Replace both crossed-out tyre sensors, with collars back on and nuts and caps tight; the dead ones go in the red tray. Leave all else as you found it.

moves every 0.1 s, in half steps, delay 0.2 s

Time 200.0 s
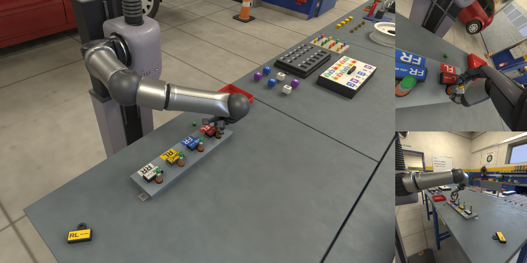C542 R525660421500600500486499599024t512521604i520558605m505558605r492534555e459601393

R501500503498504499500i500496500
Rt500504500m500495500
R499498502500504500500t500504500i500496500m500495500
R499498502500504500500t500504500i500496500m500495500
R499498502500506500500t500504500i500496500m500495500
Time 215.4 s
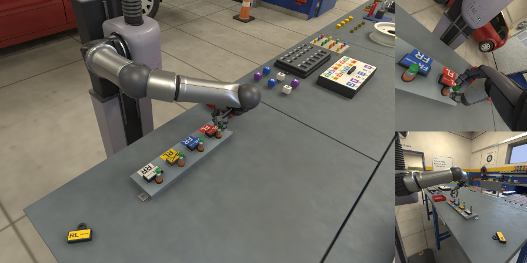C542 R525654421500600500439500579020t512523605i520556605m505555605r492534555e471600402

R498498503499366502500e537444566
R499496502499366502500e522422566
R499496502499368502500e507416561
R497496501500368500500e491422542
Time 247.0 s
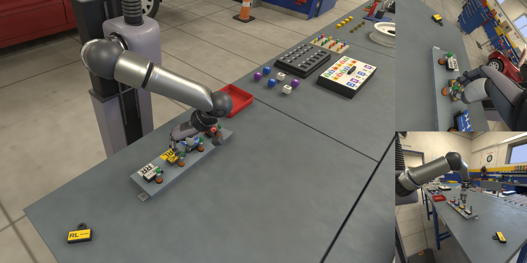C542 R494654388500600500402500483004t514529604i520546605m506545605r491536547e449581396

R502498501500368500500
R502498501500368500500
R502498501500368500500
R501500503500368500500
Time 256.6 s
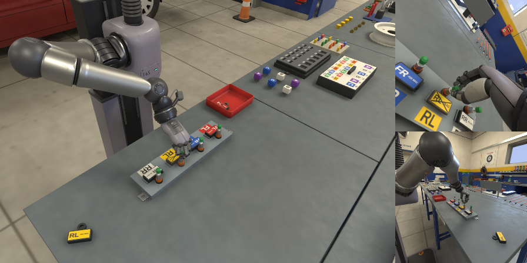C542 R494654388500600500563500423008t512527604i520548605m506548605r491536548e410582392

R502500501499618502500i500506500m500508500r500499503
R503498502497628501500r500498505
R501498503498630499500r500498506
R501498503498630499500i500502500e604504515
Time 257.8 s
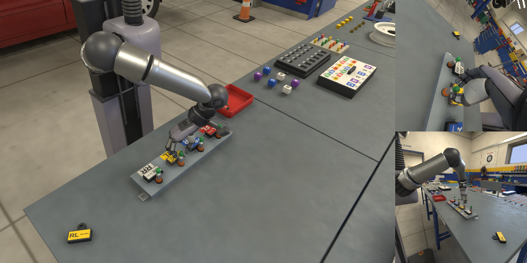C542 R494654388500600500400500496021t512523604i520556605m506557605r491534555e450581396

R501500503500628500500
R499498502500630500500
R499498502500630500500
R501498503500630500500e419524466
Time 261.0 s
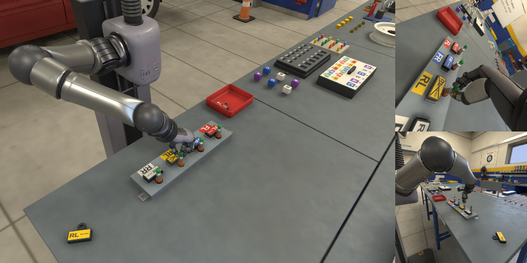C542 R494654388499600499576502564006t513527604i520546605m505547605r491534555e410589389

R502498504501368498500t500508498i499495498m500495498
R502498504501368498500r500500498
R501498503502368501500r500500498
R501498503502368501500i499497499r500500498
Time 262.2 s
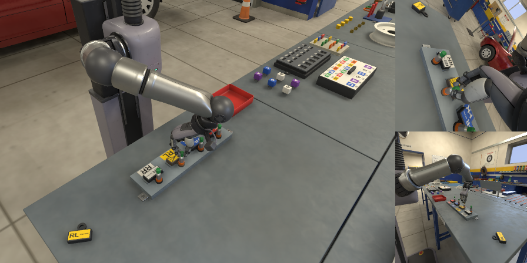C542 R494654388500600500400500495005t513528604i520546605m505546605r491536547e450584394

R499498502500368500500
R501498503500370500500
R501498503500370500500
R501498503500370500500
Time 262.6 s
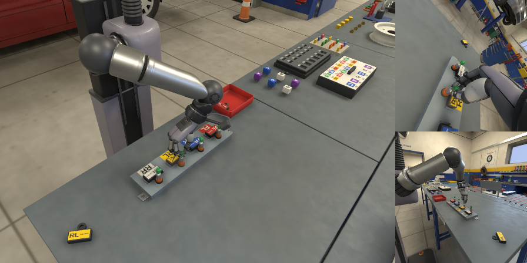C542 R494654388500600500427500432005t513528604i520546605m505546605r491536547e444579395

R501498503500370500500
R501500503500370500500
R502500504500370500500
R502498504500368500500
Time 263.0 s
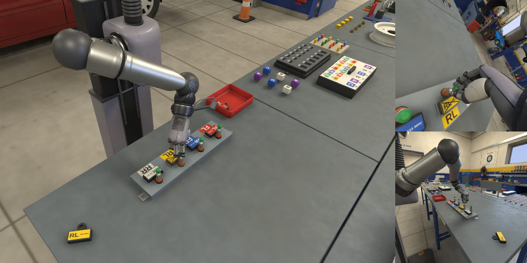C542 R494654387500600501497501400005t513528604i520546605m505546605r491536547e428578393

R501498503498376499500
R501498503498412499500
hold
hold
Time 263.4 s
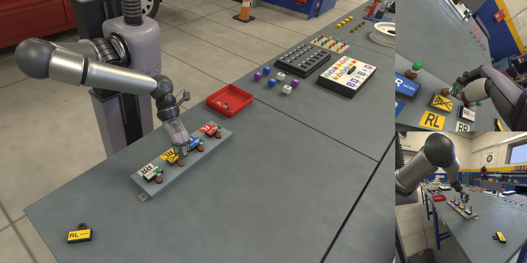C542 R494653388500600500566500425005t513529604i520546605m505546605r491536547e409584391

Rt499504498i500499499m500496498
hold
Rt499503499m500497499
R501500503500502500500t500502500i500499500m500499500
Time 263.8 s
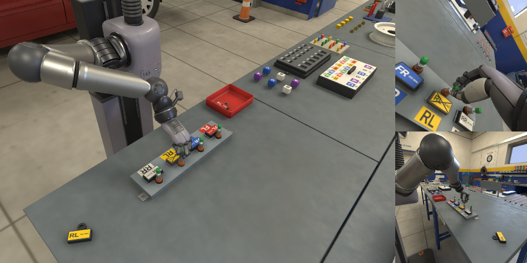C542 R494654388500600500568500427005t512528604i520546605m506546605r491536547e407585391

R501500503500504500500t500500501i500501500m500501500
R501500503500510500500t500499500i500502500m500502500
R501500503500524500500t500497500i500504500m500504500
R502500501499558502500t500496500i500505501m500504500e554478498
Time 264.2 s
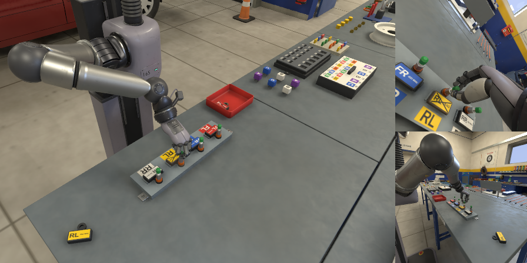C542 R494654388500600500566500425008t512527605i520547605m506548605r491536547e408585391

R502500501499594502500t500495500i500508501m500509500r500499504
R503498502499618502500t500497500m500506500r500498505
R503498502498628499500r500498506
R501496503498630499500r500499504
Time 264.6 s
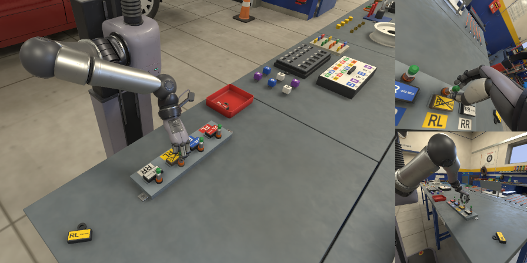C542 R494654388499600501515501401020t512522605i520555606m506556605r492534551e421580392

R501498503497630501500r500500503
R501498503499630502500
R501498503499630502500
R501498503498630499500r500500501
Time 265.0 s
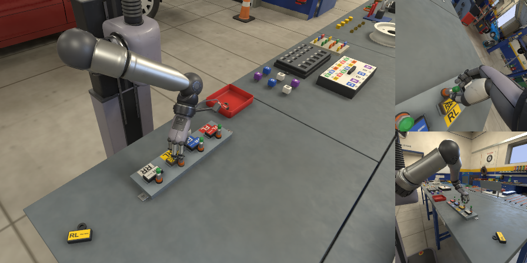C542 R494654388500600500440500420021t512522605i520556606m506556605r491534555e440578395

R501498503498630499500
R501498503500630500500e540516508
R501498503500630500500
R501498503500630500500
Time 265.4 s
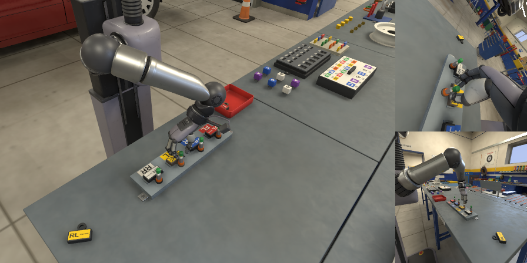C542 R494654388500600500403500477021t512522605i520556606m506556605r491534555e449581396

R501498503500630500500
R499498502500630500500
R499498502500630500500e458520473
R499498502500630500500
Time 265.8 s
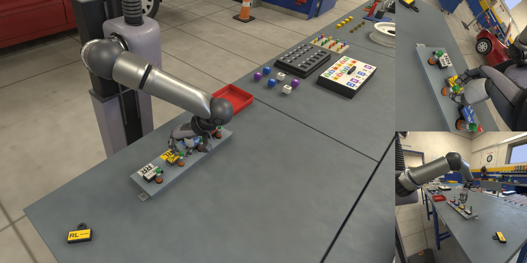C542 R494654388500600500415500553021t512522605i520556606m506556605r491534556e449584394

R501500503500628500500e420528465
R501498503502630501500e400536463
R501498503502630501500
R499496502500630500500
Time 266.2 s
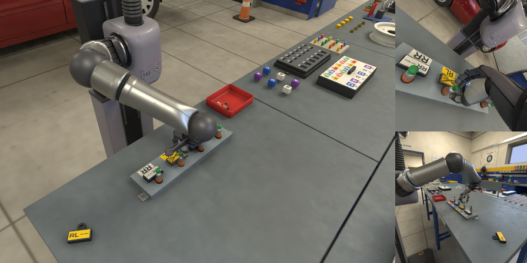C542 R494654388500600500477501597021t512522605i520556606m506556605r491534556e436589388

R499496504500630500500
R499496504500630500500
R499498504500630500500
R501498503501630498500
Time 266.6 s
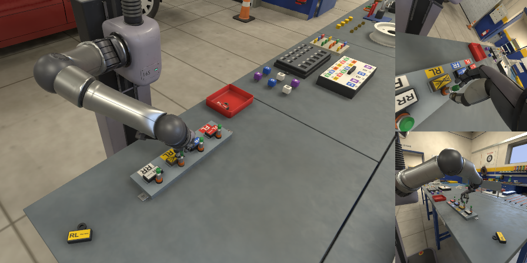C542 R494654388499600499554501584021t512522605i520556606m506556605r491534556e417589388

R502498504501624498500
R502496504502586497500
R503496502501544498500
hold
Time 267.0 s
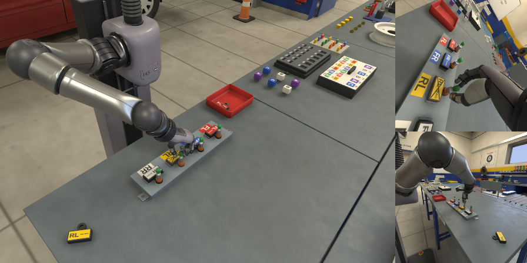C542 R494653388500600500597500526021t512522605i520556606m506556605r491534556e406581393

R501500498500504500500
hold
R501498503
Rt500505500i500494500m500495500
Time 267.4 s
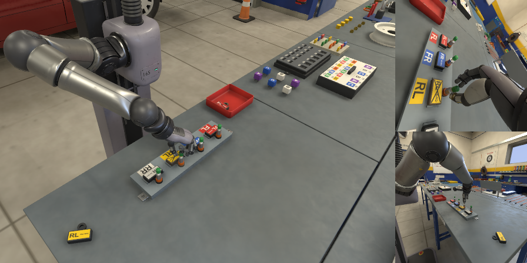C542 R494654388500600500597500522021t512522605i520556606m506556605r491534556e406580394

R501498503500498500500t500506500
Ri499493500m500495500
R502500501500496500500t500505500i499493500m500494500
Rt500505500i500493500m500494500
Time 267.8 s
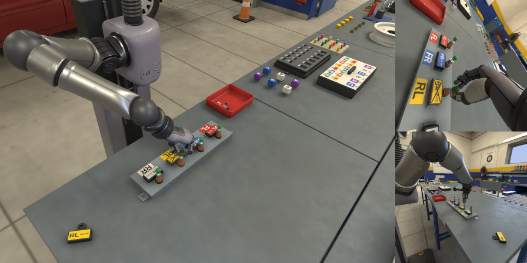C542 R494653388500600500597500523011t512527605i520550606m506552605r491534556e406580394

R502500501500496500500t500502500i500493499m500494500
R501500503500494500500t500503499i500496499m500499499
R501500503500492500500t501509497i499496498m499498498r500500499
R501500503499484502500t502514495i498495497m499496497r500500497
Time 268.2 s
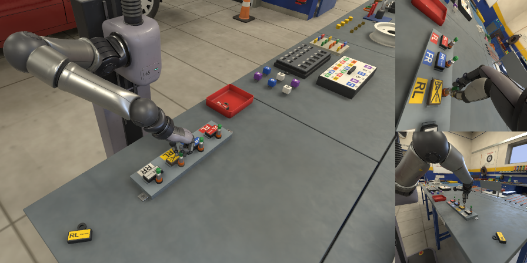C542 R494653388500600500597500525007t512527605i521545606m506547606r491534556e406581394

R502498501499450502500t502513496i498495498
R502498501499412502500i498494498m500495498
R500498500500384500500i498493498r500500498
R500498500501372498500t501510497r500500498
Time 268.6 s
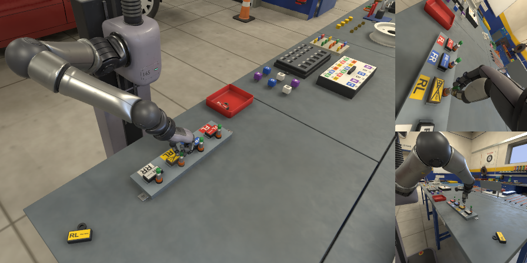C542 R494653388499600499587501550004t512530604i520546606m505548605r492534553e408586391

R502498504501368498500
R502498504503368499500r500500498
R502498504502368501500
R501498503500368500500
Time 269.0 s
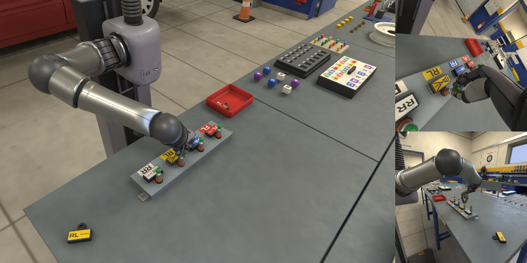C542 R494653388500600500517500598004t512529604i520546606m505548605r492534550e423590387

R501500503500368500500t502511497r500501498
R499500502500368500500
R501500503500370500500
R501500503499370502500
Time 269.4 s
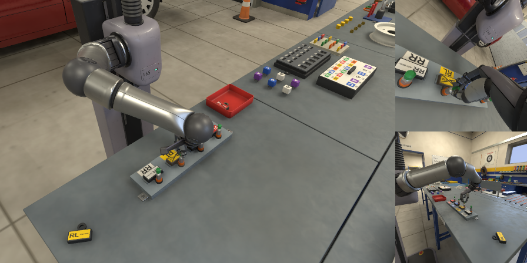C542 R494654388500600500441500581004t512529605i520546606m505547605r491535548e440591388

R501498503499370502500r500501499e545466531
R501498503499368502500e534448535
R499498502500368500500
R499500502500368500500
